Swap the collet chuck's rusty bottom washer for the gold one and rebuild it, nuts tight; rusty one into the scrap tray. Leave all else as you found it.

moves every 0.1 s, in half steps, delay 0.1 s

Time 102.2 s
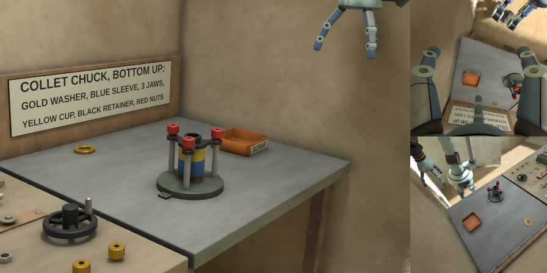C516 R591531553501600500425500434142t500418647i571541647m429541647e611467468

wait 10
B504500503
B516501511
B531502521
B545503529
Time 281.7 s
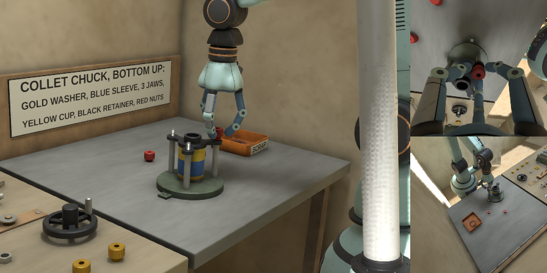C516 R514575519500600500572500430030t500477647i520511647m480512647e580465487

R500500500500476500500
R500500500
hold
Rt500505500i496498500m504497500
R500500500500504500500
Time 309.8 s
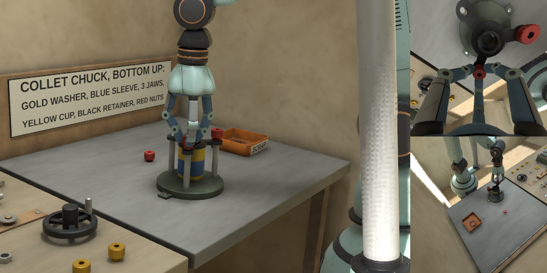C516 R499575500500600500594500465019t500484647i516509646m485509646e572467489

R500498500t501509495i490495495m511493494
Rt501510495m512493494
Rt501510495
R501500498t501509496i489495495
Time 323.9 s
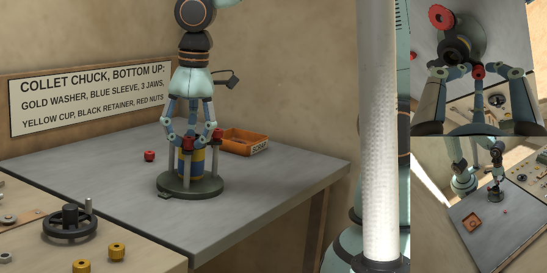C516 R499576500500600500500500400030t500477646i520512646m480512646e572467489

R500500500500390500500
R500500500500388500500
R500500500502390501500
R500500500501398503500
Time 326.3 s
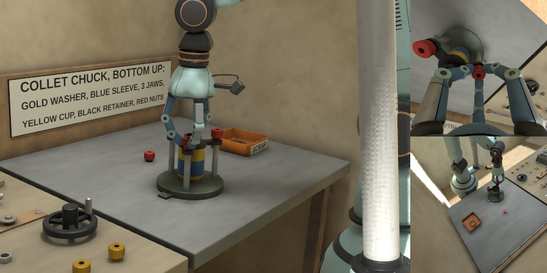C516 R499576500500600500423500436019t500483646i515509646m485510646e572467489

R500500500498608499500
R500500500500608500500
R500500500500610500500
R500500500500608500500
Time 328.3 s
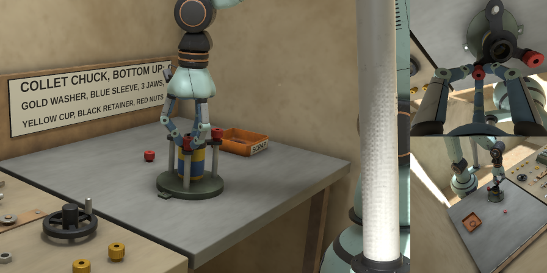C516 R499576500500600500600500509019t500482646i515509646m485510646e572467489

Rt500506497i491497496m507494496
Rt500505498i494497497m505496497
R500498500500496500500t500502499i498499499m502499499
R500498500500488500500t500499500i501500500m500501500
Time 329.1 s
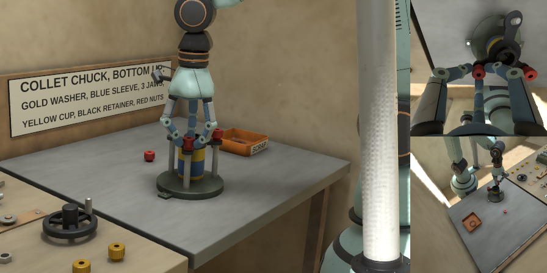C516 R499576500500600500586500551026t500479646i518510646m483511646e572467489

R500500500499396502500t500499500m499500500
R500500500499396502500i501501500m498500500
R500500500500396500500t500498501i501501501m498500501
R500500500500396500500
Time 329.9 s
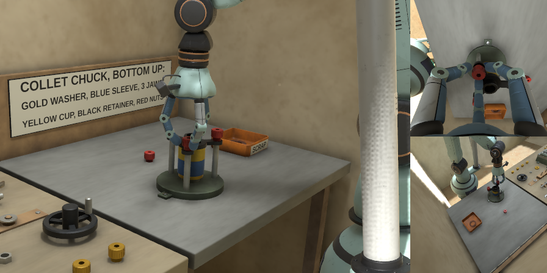C516 R499576500500600500449500586030t500477647i520512647m480512647e572467489

R500500500500396500500
R500500500500398500500
R500500500500398500500
R500500500500396500500
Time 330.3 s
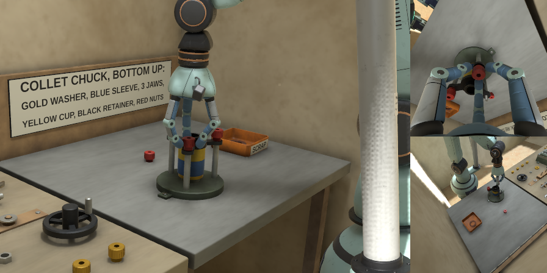C516 R499576500500600500403500525030t500477647i520512647m480512647e572467489

R500500500500396500500
R500500500500396500500
R500500500500396500500
R500500500500396500500
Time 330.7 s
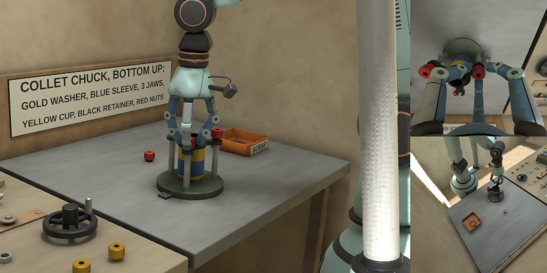C516 R499576500500600500414500449030t500477647i520512647m480512647e572467489

R500500500500398500500
R500500500500398500500
R500500500500394500500
R500500500500404500500
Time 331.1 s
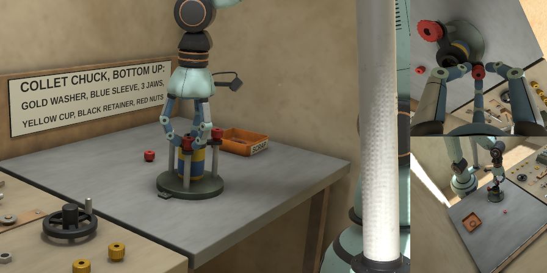C516 R499576500500600500484500401030t500477647i520512647m480512647e572467489

R500500500499440502500
R500500500499478502500
hold
hold
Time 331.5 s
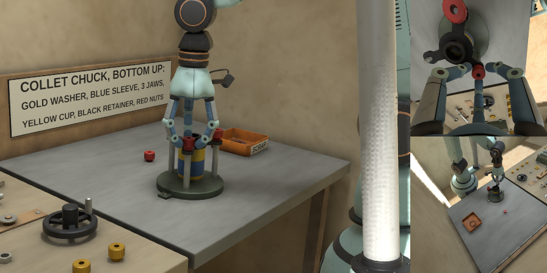C516 R499576500500600499511499401030t500477647i520512647m480512647e572467489

R500500500502502501500t500506500i495497500m504497500
R500500500500506500500
R500500500500518500500t500506500m505497500
R500500500500532500500t500501500i495497500m505497500
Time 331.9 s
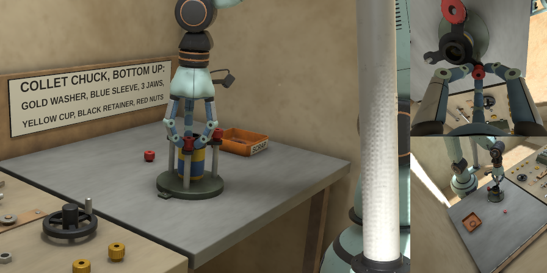C516 R499576500500600500508500400023t500481647i516510647m483510647e572467489

R500500500500556500500t500506498i493496497m506496497
R500500500501576498500t500516492i481489488m518489489
R500500500501586498500t500525486i471484478m527483479
R500500500500590500500t500526484i469483476m530482477
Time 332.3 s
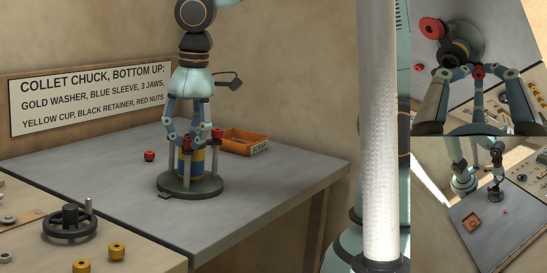C516 R499576500500600500462500407019t500482647i515508647m485509647e572467489

R500500500499590502500
R500498500500590500500t500525485m529483478
R500498500498590499500
R500498500498588499500t500524486m529482478
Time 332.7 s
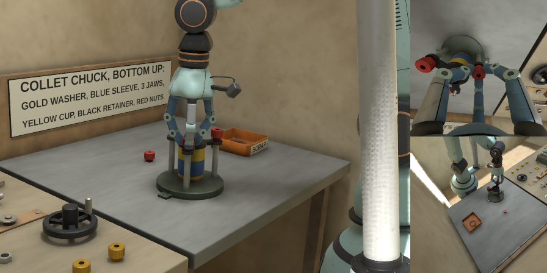C516 R499576500500600500413500452018t500483646i514509646m485509646e572467489

R500498500500590500500
R500498500500588500500
R500498500500574500500
R500498500500560500500
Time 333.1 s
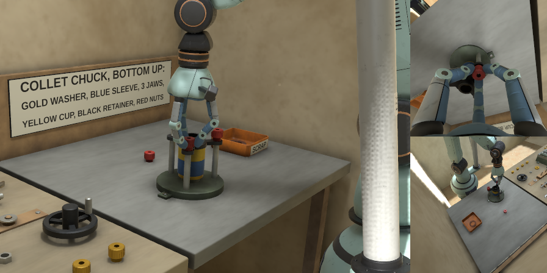C516 R499576500500600500401500516018t500483646i514509646m485509646e572467489

R500498500500556500500
R500498500500554500500
R500498500500554500500
R500498500500554500500
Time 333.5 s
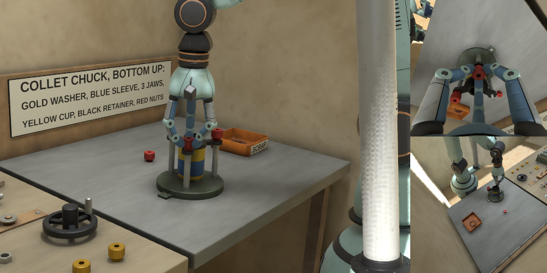C516 R499576500500600500419500559018t500483646i514509646m485509646e572467489

R500498500500554500500
R500498500500554500500
R500498500500556500500
R500498500500556500500
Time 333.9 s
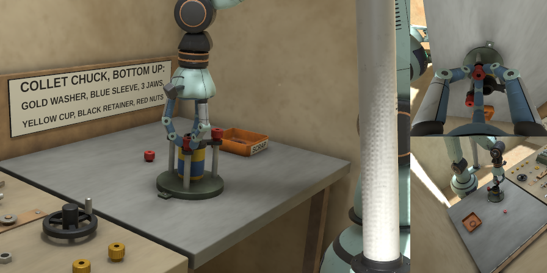C516 R499576500500600500445500584018t500483646i514509646m485509646e572467489

R500498500500554500500
R500498500500554500500
R500498500500554500500
R500498500500556500500
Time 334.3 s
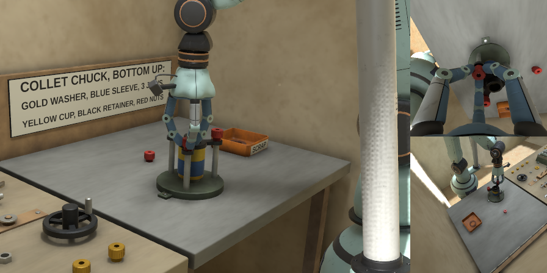C516 R499576500500600500489500599018t500483646i515508646m486510646e572467489

R500498500500556500500
R500498500500552500500i468485477m527479478
R500498500500540500500
R502498501500526500500i467489477m524475478
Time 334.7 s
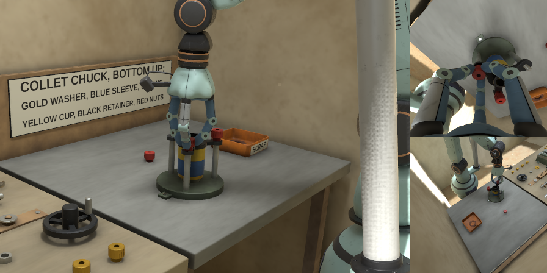C516 R499576500500600500525500597018t500484646i517504646m489513646e572467489

R502498501500520500500i466491477m523474478
R500498500500518500500i465493477m522473478
R500498500500518500500
R500498500500518500500i465494478m522471478
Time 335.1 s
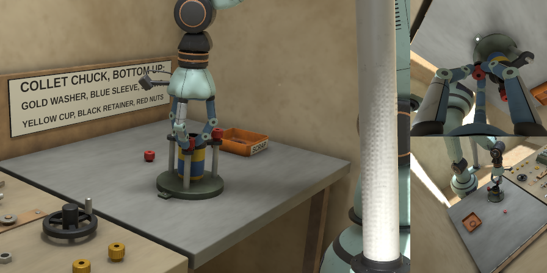C516 R499576500500600500537500593018t500484646i517503646m489513646e572467489

R500498500500518500500t501524486i464495477m521471478
R500498500500520500500
R500498500500520500500t501524486i463496477m521471477
R500498500500520500500
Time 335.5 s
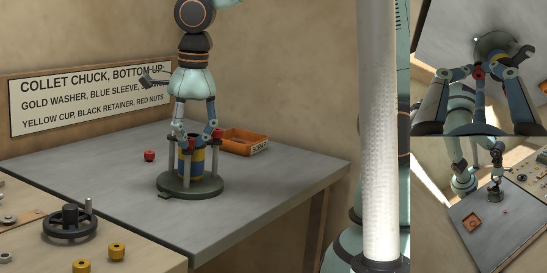C516 R499576500500600500551500586018t500484646i516505646m487511646e572467489

R500500500500494500500
hold
hold
hold
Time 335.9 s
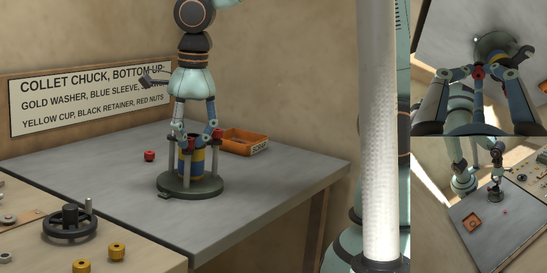C516 R499576500500600500548500588018t500484646i514509646m484508646e572467489

hold
Rt501514493i481492489m516486489
Rt500501499i498499499m502499499
Rt500498500i502501500m499501500
Rt500496500i503502500m497502500
Rt500491500i507505500m492504500
Rt500491500i508505500m491504500
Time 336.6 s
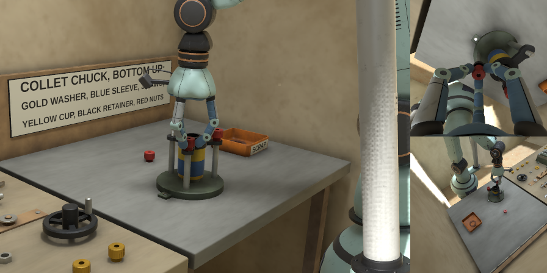C516 R499576500500600500548500588023t500481646i517509647m483510646e572467489

Rt500494500i506504500m494503500
Ri503501500m498501500
hold
hold
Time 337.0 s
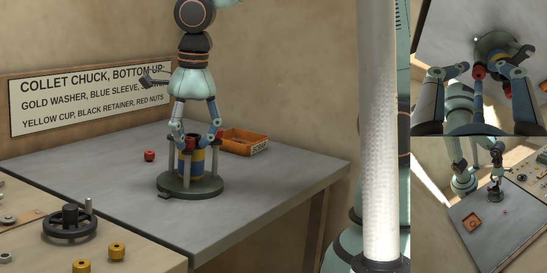C516 R499576500500600500548500588039t500473646i524514647m476514646e572467489

R500490500
R500468500500498500500
R493456514500486500500
R480460542500462500500
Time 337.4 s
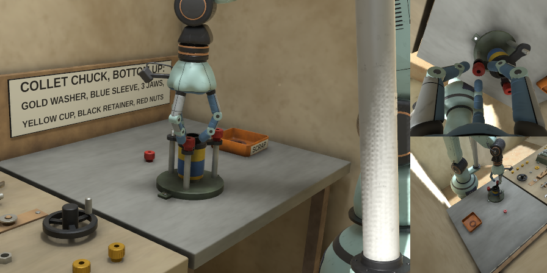C516 R499572500500600500547500589039t500473646i524513647m476513646e573466489

R468472568500438500500
R460488582500422500500
R458498588502414501500
R458500588502412501500
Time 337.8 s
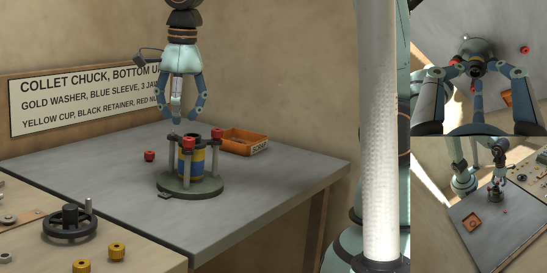C516 R492567515500600499500501600039t500473646i524513647m476513646e569468491

R457500590502410501500
R457500587502412501500
R458504585502414501500
R458508588502410501500
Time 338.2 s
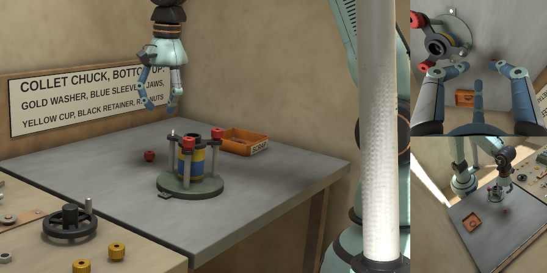C516 R481567537500600499432501573039t500473646i524513647m476513646e554475500

R462526579502410501500
R472556558502412501500
R483580535502412501500
R494592513502412501500
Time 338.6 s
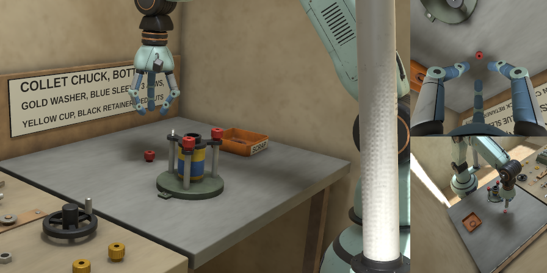C516 R475575549500600499403501524039t500473646i524513647m476513646e546481507

R499586502502426501500
R500570500502454501500
R501546498502478501500
R501520498500492500500
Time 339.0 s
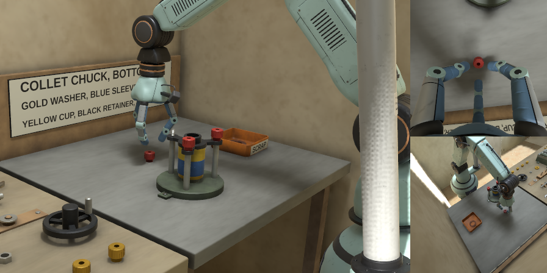C516 R475593550500600500403500477039t500473646i524513647m476513646e540487511

R500504500500498500500
hold
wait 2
R500518500
R500538500
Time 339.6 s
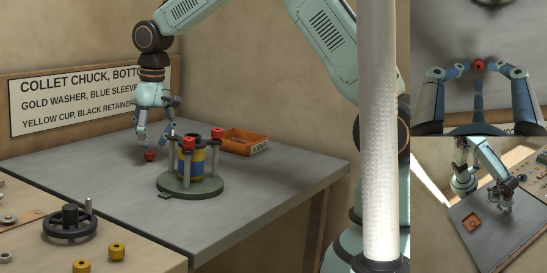C516 R475594550500600500403500476039t500473646i524513647m476513646e539488511

R499538502
R499526502
R500514500
hold
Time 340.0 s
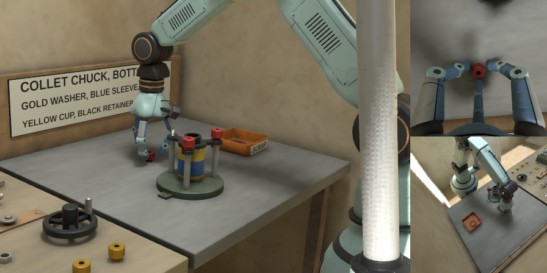C516 R475601550500600500403500476039t500473646i524513647m476513646e537490513

hold
hold
Rt500505500i496498500m504498500
hold
Ri496498500m504498500
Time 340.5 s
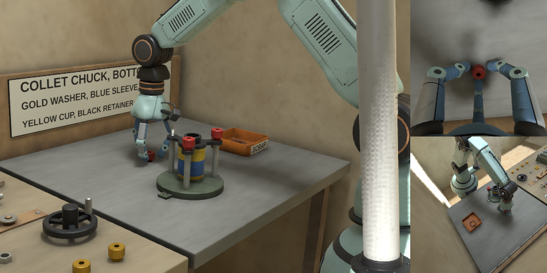C516 R475602550500600500403500476035t500475646i523513647m477513646e537491513

Rt500505500i496498500m504498500
Ri496498500m504498500
Rt500504500i496498500m504498500
Rt500505500i496498500m504498500
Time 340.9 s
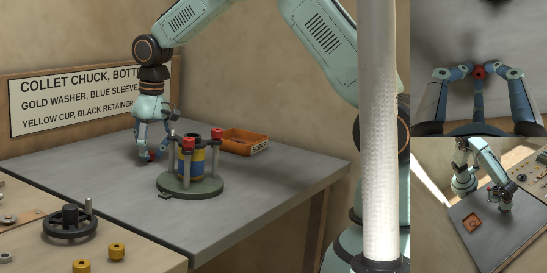C516 R475602550500600500403500476025t500480646i518510647m482510647e537491513

Rt500502500i495497500m504498500
Ri497498499m502499499
Rt500505497i492495496m507495496
Rt500510495i488493493m512493493
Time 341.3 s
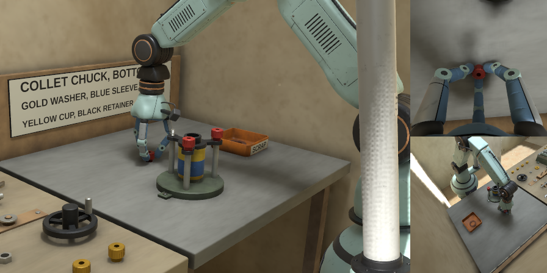C516 R475601550500600500403500476021t500482647i516509647m484509647e537490513

Rt500511494i486492492m514492492
Rt500510495m513493493
Ri487493493
hold
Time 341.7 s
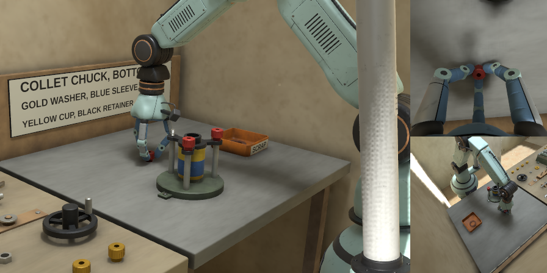C516 R475602550500600500403500476019t500483646i515509646m485509646e537491513

hold
R500482500500492500500
R500464500500480500500
R500440500500452500500
R500422500500424500500
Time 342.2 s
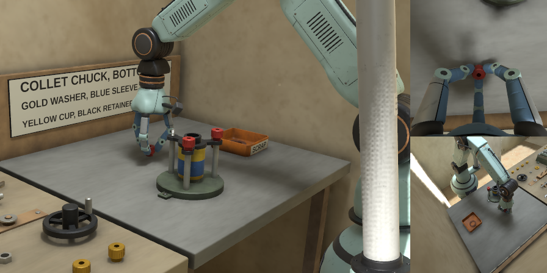C516 R475596550500600500406500465019t500483646i515509646m485509646e538489512

R500414500500410500500
R501412498500404500500
R503410495500402500500
R507414486500404500500
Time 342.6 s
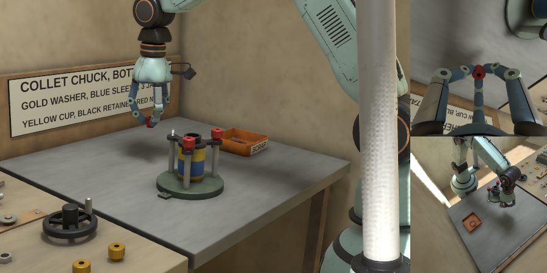C516 R475577550500600500450500413019t500483646i515509646m485509646e544483509

R519434462500404500500
R532456440500404500500
R540478425500404500500
R542494422500402500500m512492494
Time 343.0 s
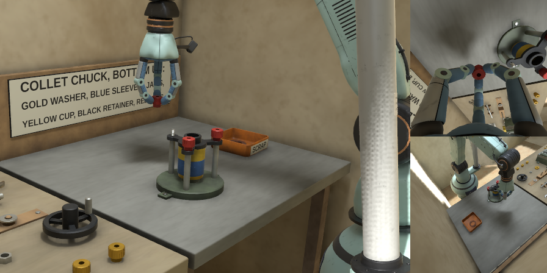C516 R480564541500600500520501402019t500483646i515509646m485509646e552476502

R543502420500402500500
R540506425498410499500
R526524448498436499500
R513538475500466500500
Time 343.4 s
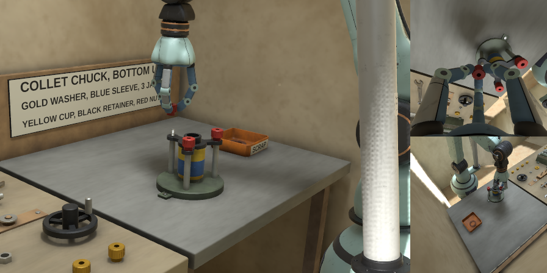C516 R489567523500600500580500440019t500483646i515509646m484509646e564470494

R506528492498486499500
hold
R500500500
hold
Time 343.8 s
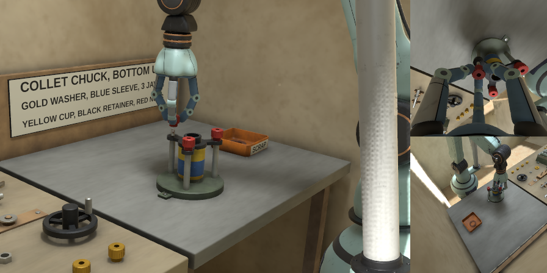C516 R490570522500600500584500445019t500483646i515509646m484509646e563470494

hold
R499504502
R499506502
R500508500
R500510500
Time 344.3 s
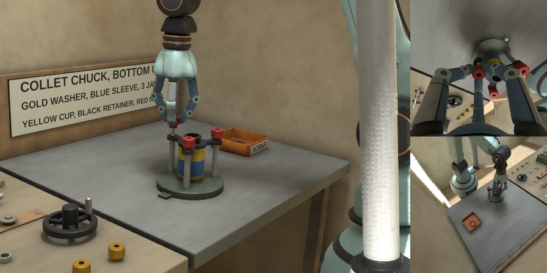C516 R490571522500600500584500445019t500483646i515509646m484509646e563470494

R500510500
R500510500
R500510500
R500512500
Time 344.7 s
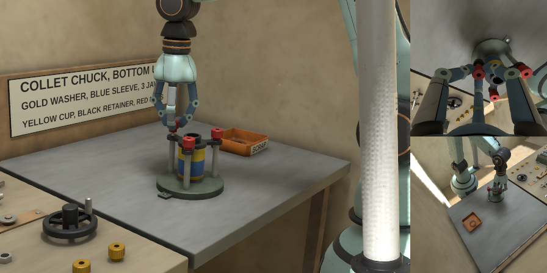C516 R490574522500600500584500445019t500483646i515509646m484509646e562471494

R500512500
R500510500
R500500500
hold
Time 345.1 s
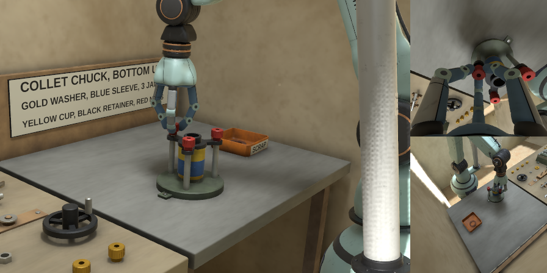C516 R490575522500600500584500445019t500483646i515509646m484509646e561471495

hold
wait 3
R500500500500502500500
R500500500500506500500
R500500500500516500500
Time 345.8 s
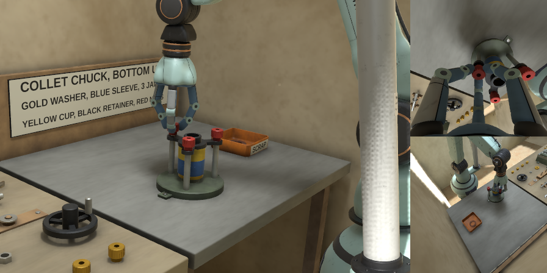C516 R490575522500600500583500444019t500483646i515509646m484509646e561471495

R500500500500532500500
R500500500500564500500
R500500500500592500500
R500500500501604498500
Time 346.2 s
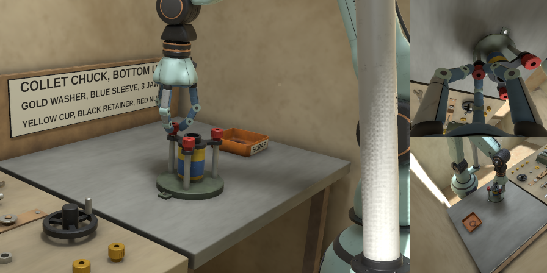C516 R490575522500600500549500413019t500483646i515508646m485509646e561471495

R500500500501606498500t500509496i486494492m512491493
R500500500500606500500
R500500500500606500500
R500500500500610500500
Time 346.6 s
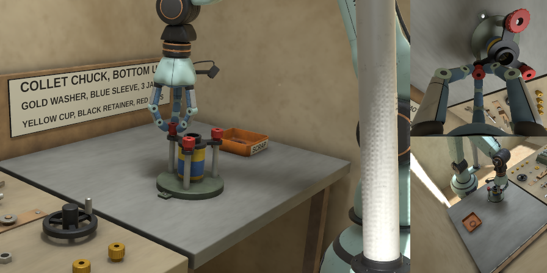C516 R490575522500600500471500404019t500483646i515509646m484509646e561471495

R500500500500608500500
R500500500500608500500
R500500500500608500500
R500500500500608500500
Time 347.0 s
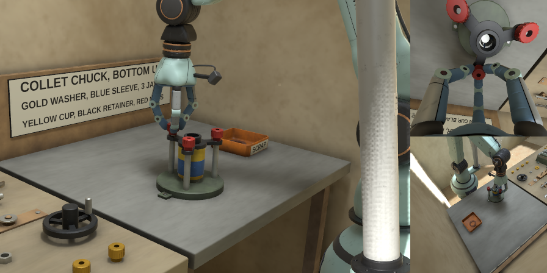C516 R490575522500600500410500456019t500483646i515509646m484509646e561471495

R500500500498606499500
R500500500498606499500
R500500500500608500500
R500500500500608500500
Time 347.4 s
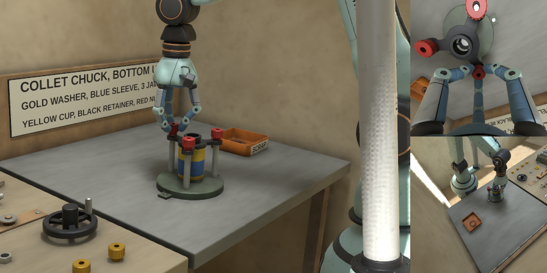C516 R490575522500600500406500535019t500483646i515509646m484508646e561471495

R500500500500608500500
R500500500500606500500
R500500500500608500500
R500500500500608500500i487493493
